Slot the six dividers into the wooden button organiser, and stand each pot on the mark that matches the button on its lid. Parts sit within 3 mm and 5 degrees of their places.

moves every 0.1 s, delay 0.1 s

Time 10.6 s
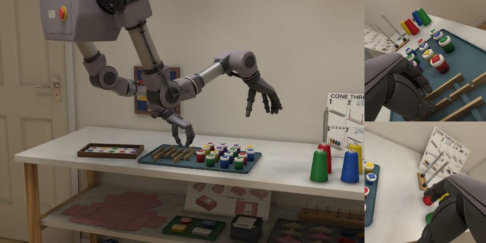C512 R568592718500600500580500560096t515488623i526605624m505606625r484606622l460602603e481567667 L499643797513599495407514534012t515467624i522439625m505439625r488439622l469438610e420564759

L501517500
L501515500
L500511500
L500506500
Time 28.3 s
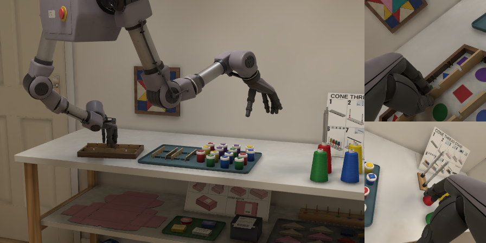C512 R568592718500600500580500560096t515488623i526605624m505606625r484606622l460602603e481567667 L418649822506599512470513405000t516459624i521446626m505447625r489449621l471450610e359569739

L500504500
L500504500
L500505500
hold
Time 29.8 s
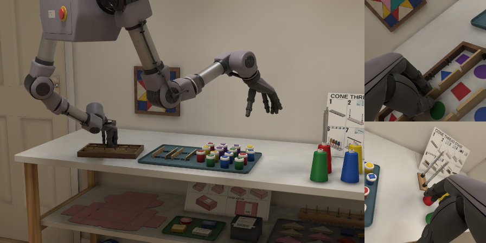C512 R568592718500600500580500560096t515488623i526605624m505606625r484606622l460602603e481567667 L418651822506599512470513405001t516461624i521444626m505446625r489448621l471450610e360569739

Lt500501500m500498500r500498500l499498500
Lt500505500i501495499m500495500r499494500l499494500
Lt500506500i501495499m500495500r499492500
Lt500504500i500496499l498492500
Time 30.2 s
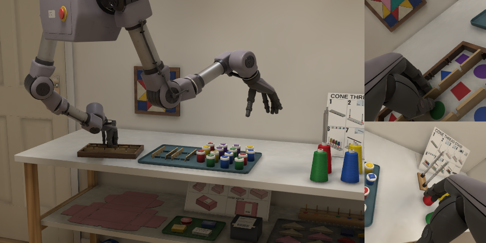C512 R568592718500600500580500560096t515488623i526605624m505606625r484606622l460602603e481567667 L418651822506599512470513405007t515464624i521441626m505442625r488444621l470446610e360569739

Li500499500r500497501l499495500
L500494500l499495500
L500485500
L500475500
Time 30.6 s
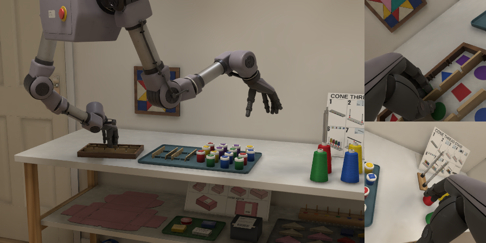C512 R568592718500600500580500560096t515488623i526605624m505606625r484606622l460602603e481567667 L418649822506599512470513405012t515467624i522439625m505440625r488439622l469439610e360569739

L500469500
L500469500
L500475500
L500484500
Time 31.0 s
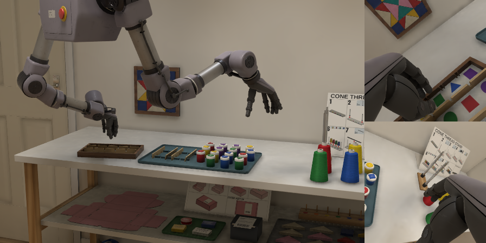C512 R568592718500600500580500560096t515488623i526605624m505606625r484606622l460602603e481567667 L418636822506599512470513405012t515467624i522439625m505440625r488439622l469438610e354567738

hold
L500499500
hold
hold
B500500495
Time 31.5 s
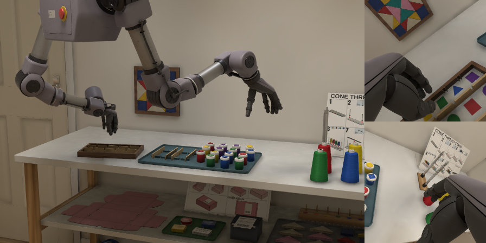C512 R568592718500600500580500560096t515488623i526605624m505606625r484606622l460602603e481567667 L418634822506599512470513405012t515467624i522439625m505440625r488439622l469438610e352566738

B500499484
B500498476
B500498480
hold
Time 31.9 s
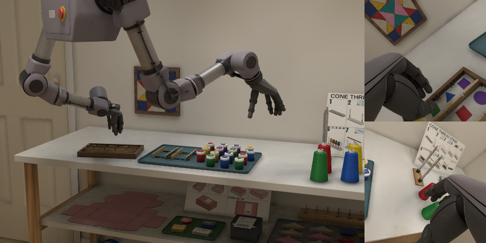C512 R570592709500600500583500556096t515488623i526605624m505606625r484606622l460602603e481567664 L425634821507599512466513407012t515467624i522439625m505440625r488439622l469438610e354566741

hold
hold
hold
hold
Lt500501501i500499501m500499501
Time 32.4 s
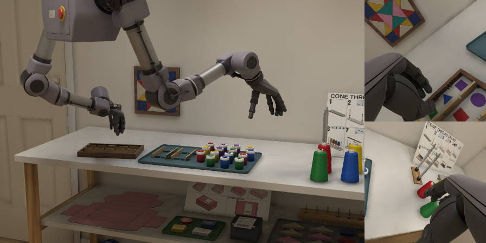C512 R570592708500600500583500556096t515488623i526605624m505606625r484606622l460602603e481567662 L426634821507599512465513407012t515467624i522439625m505440625r488439622l469438610e355566741

Lt499509502i501489503m500493502r500503498l500501499
Lt499525503i503473503m500479504r501516485l502510495
Lt500537500i503466500m500470503r501522466l505524478
Lt501535496i503468496m500463498r500516454l504523463
Lm500474496r500504463l502511458
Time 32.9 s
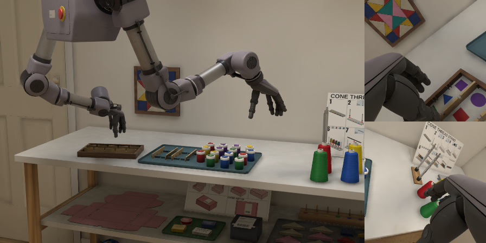C512 R570592708500600500583500556096t515488623i526605624m505606625r484606622l460602603e481567662 L426634821507599512465513407059t514491627i524413629m505420629r489456605l471451602e355566741

Lr500499482l500500474
Lt500503499r500500494l499498489
Lr500499497
L505500498500503500500t500494501i500503500m500504500l500500499
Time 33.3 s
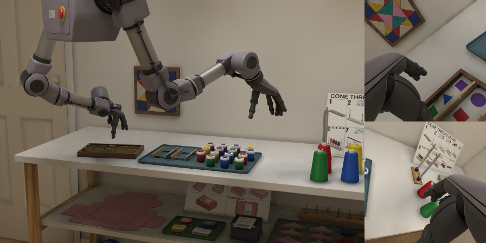C512 R570592708500600500583500556096t515488623i526605624m505606625r484606622l460602603e481567662 L426634821507599512465513407096t515511623i526396625m505394625r489461569l473462561e355566741

L516500494500508500500t500490501i499507500m500507500
L527500491500513500500t500488501i499509500m500510500
L534500489499517500500t499489500i499508499m500510500
L536500488499518501500t499489500i499508499m500511500
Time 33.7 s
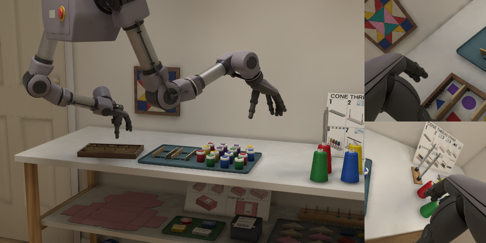C512 R570592708500600500583500556096t515488623i526605624m505606625r484606622l460602603e481567662 L432634819508599511455513412084t516502624i525404626m505401625r489460566l473462560e359568740

L535500488500518501500t500489500i499509500m500511500
L535499488500518500500t500489500i499510500m500511500
L536499488500519500500t500489500i499510500m500511500
L536500488500519501500t500489500i499511500m500511500
